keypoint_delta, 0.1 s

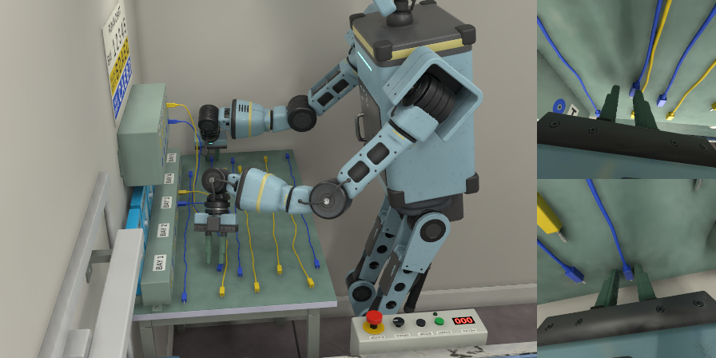R -219 967 2068, -3 89 45, -100 0 -6, 26. L -158 956 1408, -5 89 -46, 99 -2 -13, 23. Base. Camera 982, -1 46 89, 100 2 0

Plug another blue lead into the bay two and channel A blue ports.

R498503500495499500504499501 L501494497492503504501501503 B500500500
